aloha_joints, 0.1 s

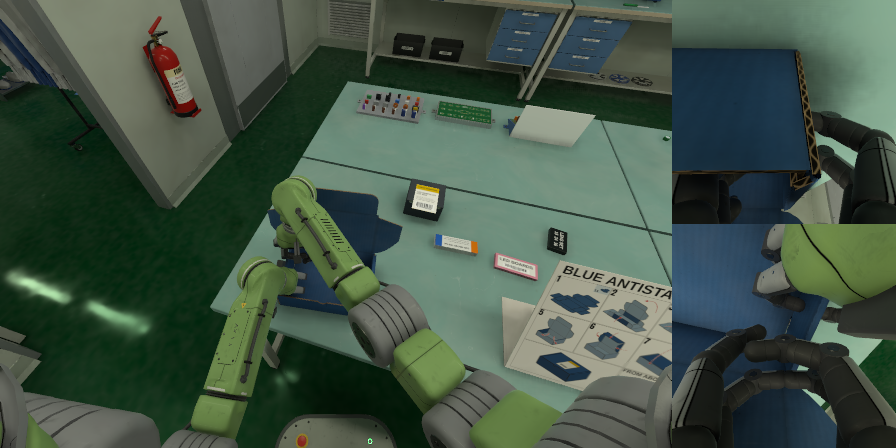R joints -33 18 46 35 40 -114 -29, 543 113 919, 7 10 -99, -17 98 9, 0, tips 19 -24 149, 18 -20 115, -18 5 126, -18 -5 126. L joints -8 -35 57 74 23 -82 -68, 500 138 848, 45 -6 -89, 17 99 2, 5, tips 17 14 131, 18 -7 124, -18 -6 125, -18 15 129. Torso joints 768. Base. Head 0 52. Camera 108 1 1608, 62 0 -79, 0 -100 0
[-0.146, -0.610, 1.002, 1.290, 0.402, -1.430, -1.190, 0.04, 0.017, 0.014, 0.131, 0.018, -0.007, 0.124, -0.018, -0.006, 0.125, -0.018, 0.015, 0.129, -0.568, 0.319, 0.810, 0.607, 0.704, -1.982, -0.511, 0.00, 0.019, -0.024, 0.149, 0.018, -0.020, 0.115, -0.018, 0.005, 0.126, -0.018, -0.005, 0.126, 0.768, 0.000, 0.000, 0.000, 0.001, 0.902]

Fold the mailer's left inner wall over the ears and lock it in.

[-0.143, -0.609, 1.001, 1.288, 0.407, -1.428, -1.193, 0.00, 0.018, -0.004, 0.119, 0.018, 0.008, 0.115, -0.018, 0.018, 0.100, -0.017, -0.008, 0.114, -0.568, 0.320, 0.809, 0.606, 0.704, -1.982, -0.512, 0.00, 0.019, -0.024, 0.149, 0.018, -0.020, 0.115, -0.018, -0.016, 0.106, -0.018, 0.016, 0.105, 0.768, 0.000, 0.000, 0.000, 0.003, 0.902]
